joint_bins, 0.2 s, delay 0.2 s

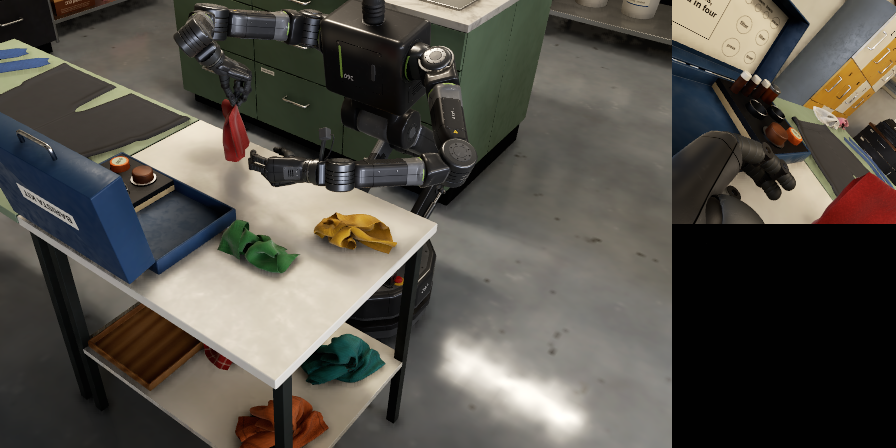R joints 114 26 -87 66 135 -115 -101, 486 -140 206, 0 0 -100, -91 42 0, 0, tips 14 39 125, 21 46 124, 7 51 126, -10 43 56, -22 41 51. L joints 73 40 -65 84 140 -40 12, 559 24 140, -41 -89 -17, -91 42 0, 46, tips 15 -16 124, 24 -77 125, 6 -78 125, -10 -40 66, -21 -39 59. Torso joints 181. Base. Camera 1643 998 1044, -65 -45 -61, -59 81 3

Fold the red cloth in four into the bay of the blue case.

128 128 128 128 128 128 128 0 128 128 128 128 128 128 128 128 128 128 128 128 128 128 128 128 128 128 128 128 129 129 122 128 128 128 128 128 128 128 128 128 128 128 128 128 128 128 128 128 128 128
